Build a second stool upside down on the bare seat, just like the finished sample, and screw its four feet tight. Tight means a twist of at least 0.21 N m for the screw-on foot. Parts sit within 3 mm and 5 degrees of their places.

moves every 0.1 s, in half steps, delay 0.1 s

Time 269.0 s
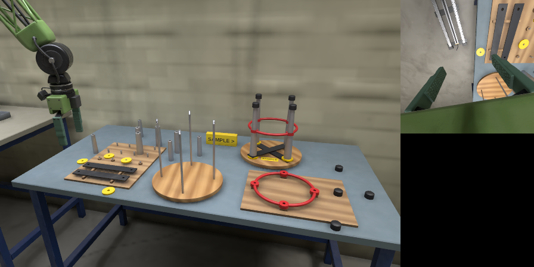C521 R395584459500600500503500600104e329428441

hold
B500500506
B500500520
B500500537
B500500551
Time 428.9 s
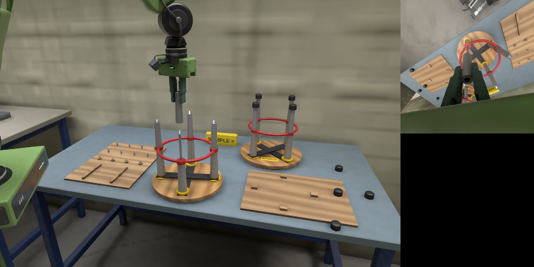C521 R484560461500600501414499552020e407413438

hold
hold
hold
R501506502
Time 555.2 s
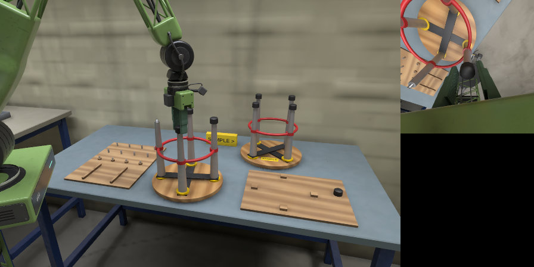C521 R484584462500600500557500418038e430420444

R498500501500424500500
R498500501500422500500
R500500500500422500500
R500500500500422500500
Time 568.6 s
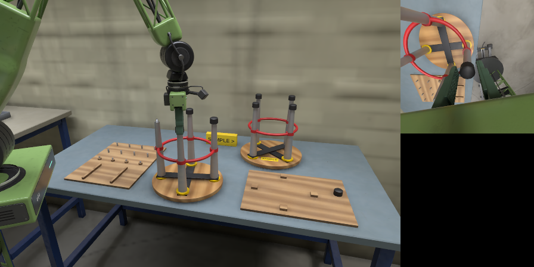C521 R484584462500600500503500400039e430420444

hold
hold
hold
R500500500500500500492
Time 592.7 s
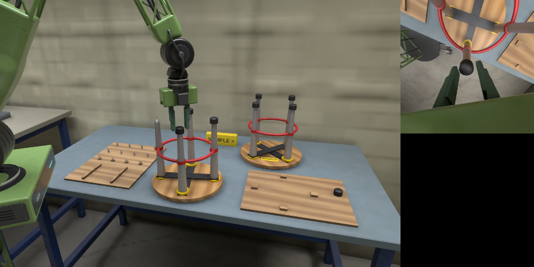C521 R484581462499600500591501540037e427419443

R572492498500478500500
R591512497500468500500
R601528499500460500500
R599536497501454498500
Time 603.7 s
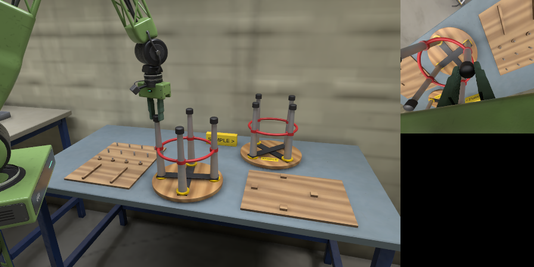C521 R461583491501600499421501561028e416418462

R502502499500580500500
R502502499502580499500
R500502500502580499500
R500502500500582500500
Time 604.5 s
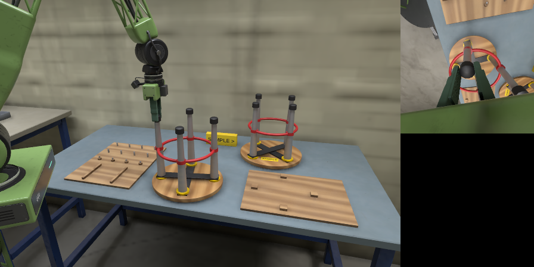C521 R461584491500600499531501595028e416418462

R500502500500582500500
R500502500500582500500
R502502499500580500500
R502502499500580500500
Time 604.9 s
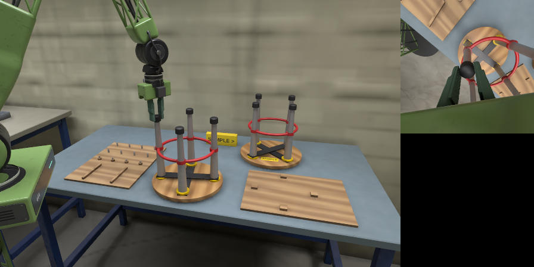C521 R461584491499600499576501565028e416418462

R500502500500582500500
R500502500499582498500
R500502500499580498500
R500502500500580500500
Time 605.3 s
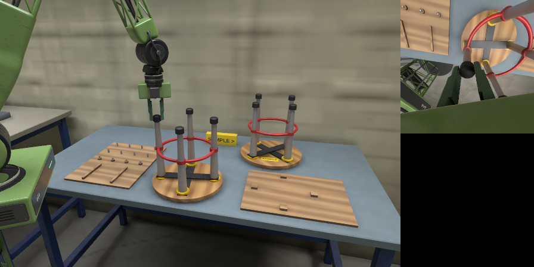C521 R461584491499600499600501508028e417418462

R502502499500582500500
R502502499499580498500
R500502500499580498500
R500502500500562500515
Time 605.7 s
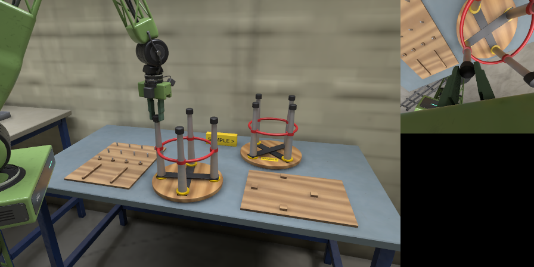C521 R461584491499600500582501442028e417418461

R500502500500528500510
hold
hold
R502498499499482498500
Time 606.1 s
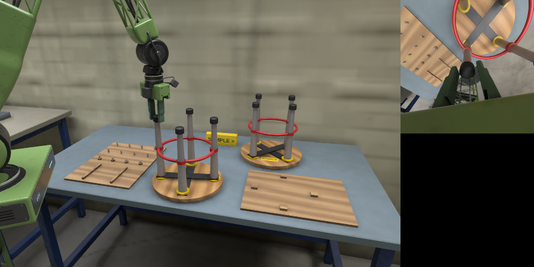C521 R461584491499600500574501433038e417418462

R502500499500450500500
R500500500500428500500
R500500500500422500500
R498500501500420500500
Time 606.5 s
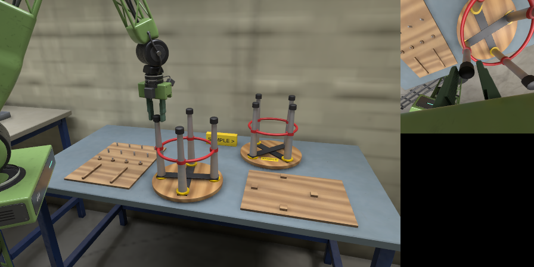C521 R461584491500600500597500475038e417418462

R500500500500418500500
R500500500500418500500
R500500500500418500500
R500500500500420500500
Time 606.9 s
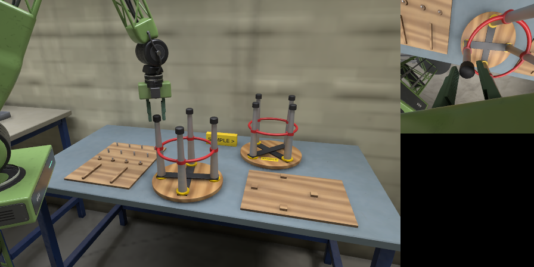C521 R461584491500600500596500530038e417418462

R500500500500422500500
R500500500500422500500
R500500500500422500500
R500500500500422500500
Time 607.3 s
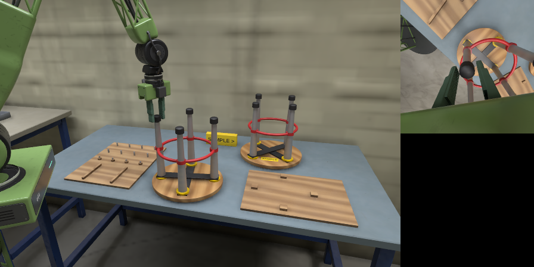C521 R461584491500600499561500579038e416418462

R500500500500420500500
R500500500500420500500
R500500500500422500500
R500500500500422500500
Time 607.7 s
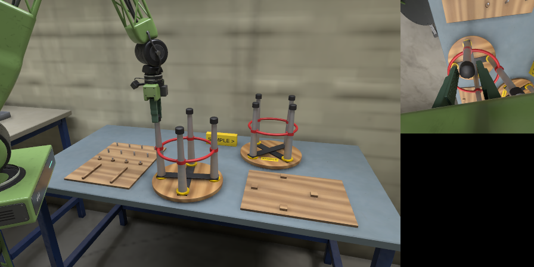C521 R461584491501600500497500600038e416418462

R500500500500422500500
R500500500500422500500
R500500500498422501500
R502500499498422501500
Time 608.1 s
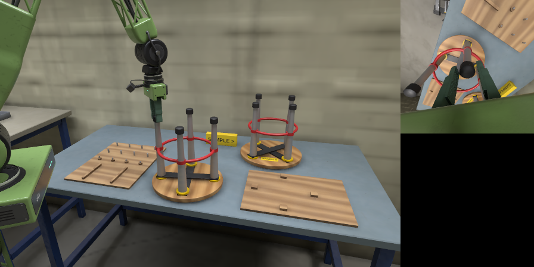C521 R461584491501600500440501580038e416418462

R500500500500422500500
R500500500500422500500
R500500500500422500500
R500500500500422500500
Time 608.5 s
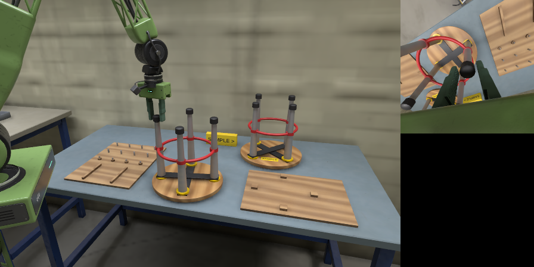C521 R461584491501600500408501539038e416418462

R500500500500422500500
R501500502500422500500
R500500500500422500500
R500500500500420500500
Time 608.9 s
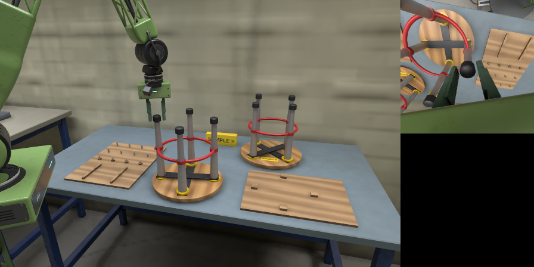C521 R461584491501600500404501472038e416418461

R500500500500420500500
R500502500500422500500
R500500500500422500500
R500500500500422500500
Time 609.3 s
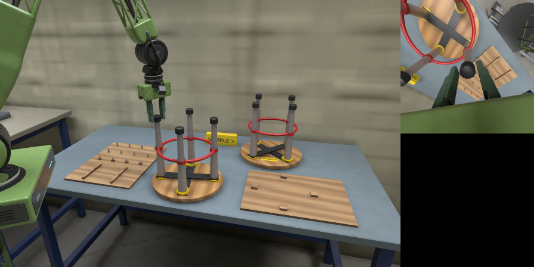C521 R461584491500600501438501422038e417418461

R500500500500422500500
R500500500500422500500
R500500500500422500500
R500500500500422500500
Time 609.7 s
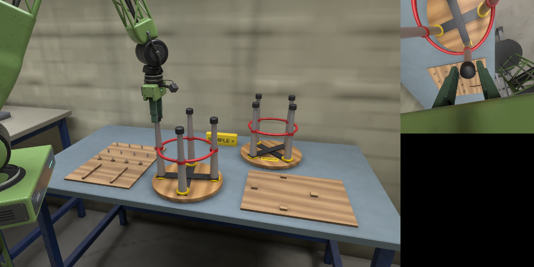C521 R461584491500600501494501400038e417418461

R500500500500426500500
R500500500500452500500
R500500500500482500500
hold
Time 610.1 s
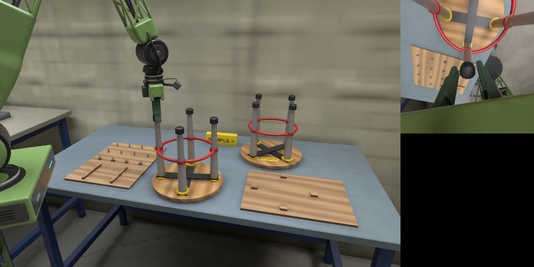C521 R461584491500600500530500405038e417418462

hold
R500500500500502500485
hold
hold
hold
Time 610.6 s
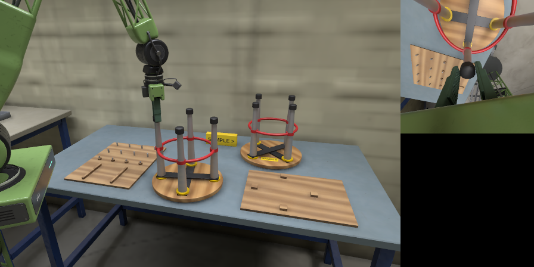C521 R461584491500600500530501404030e417418462

hold
R500500500500500500492
R500500500500514500500
R500500500500546500500
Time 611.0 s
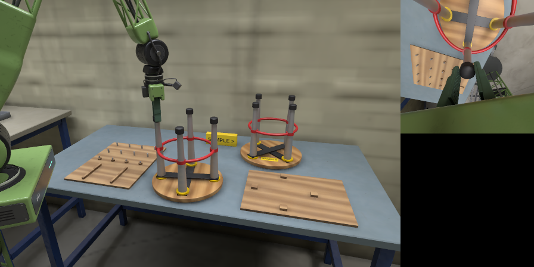C521 R461584491500600500530501404029e417418462

R500500500500572500500
R500500500500578500500
R500500500500578500500
R500500500500578500500
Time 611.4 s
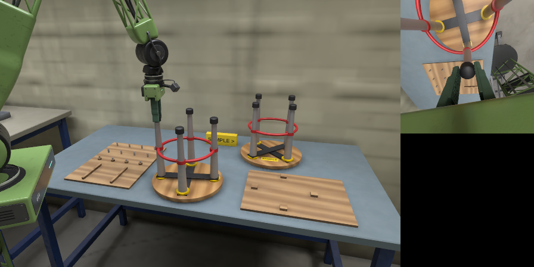C521 R461584491500600501483501401029e417418461

R501500502500578500500
R501500502500578500500
R501500502500580500500
R501500502500580500500
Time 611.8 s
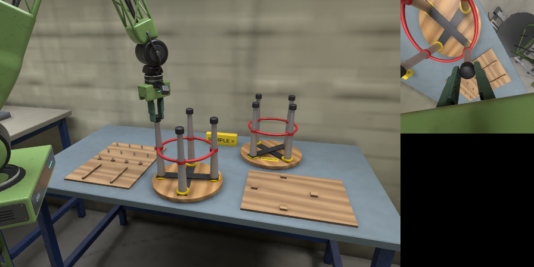C521 R461584491500600500425501434029e417418461

R501500502500578500500
R501500502500578500500
R501500502500578500500
R501500502500578500500
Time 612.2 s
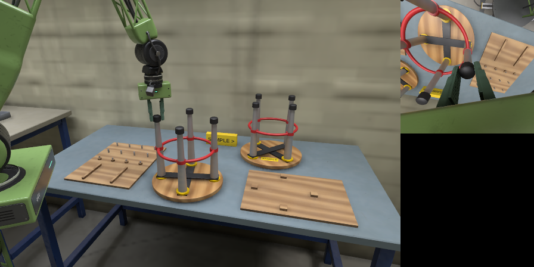C521 R461584491501600500402501482029e417418461

R501500502500580500500
R502500501500580500500
R502500501500578500500
R502500501500578500500
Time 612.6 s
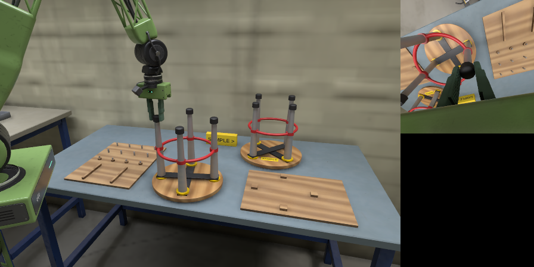C521 R461584491501600500412501548029e416418462

R502500501500578500500
R502500501500578500500
R502500501500578500500
R502500501500578500500
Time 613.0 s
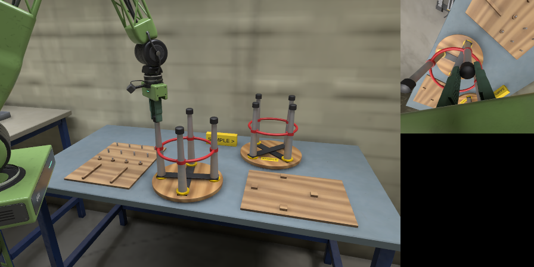C521 R461584491500600500455501590029e417418462

R502500501500578500500
R502500501500580500500
R504500501500580500500
R504500499500578500500
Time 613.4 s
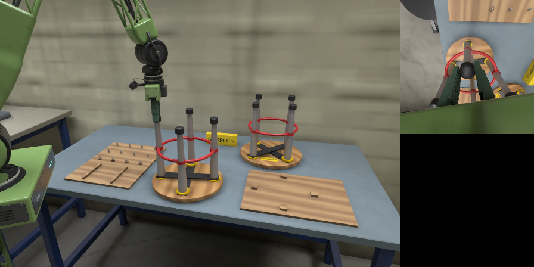C521 R460584491500600499515501599029e417418462

R504500499499578498500
R502500499499580498500
R502500499500580500500
R502500499500580500500
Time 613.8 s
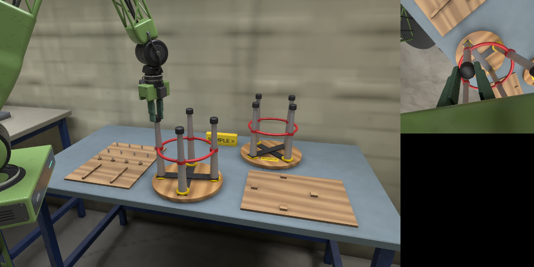C521 R461584491500600500569500572029e417418462

R502500499499582498500
R502500499500582500500
R501500498500582500500
R501500498498582501500
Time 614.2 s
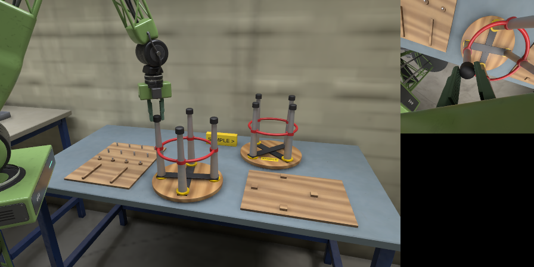C521 R461584491499600500598501517029e417418462

R501500498498582501500
R501500498500580500500
R499500498500578500500
R499500498498576501515
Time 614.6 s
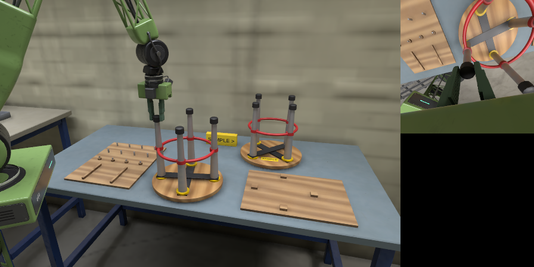C521 R461584491499600501590501456029e417418462

R499500498498548501509
R500500500500516500500
hold
R500500500500496500500
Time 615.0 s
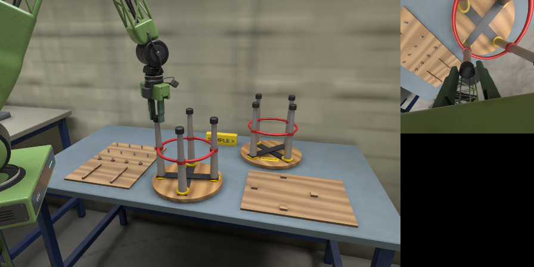C521 R461584491499600500573501432038e417418462

R500500500500470500500
R500500500500438500500
R500500500500424500500
R500500500500420500500
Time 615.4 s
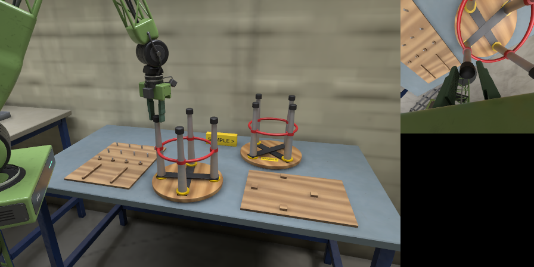C521 R461584491499600500588501452038e417418462

R500500500500418500500
R500500500500418500500
R500500500500418500500
R500500500500418500500
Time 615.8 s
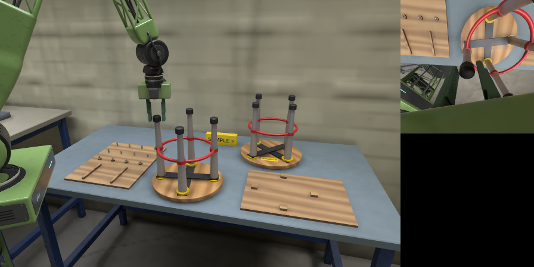C521 R461584491500600500598501520038e417418462

R500500500500420500500
R499500498500420500500
R499500498500420500500
R500500500500420500500
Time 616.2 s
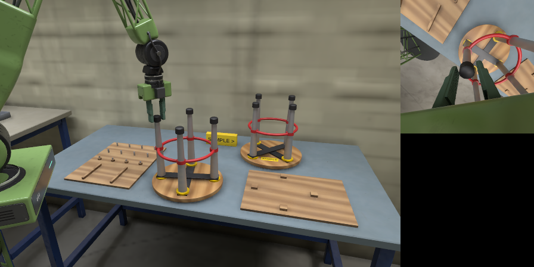C521 R461584491500600499573500569038e417418462

R501500502500420500500
R500500500500422500500
R500500500500422500500
R500500500500422500500
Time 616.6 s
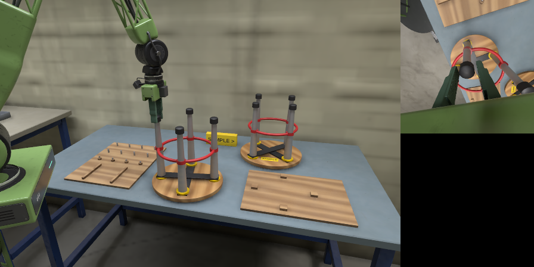C521 R461584491500600500520500598038e417418462

R500500500500422500500
R500500500500422500500
R500500500500422500500
R502500499500422500500
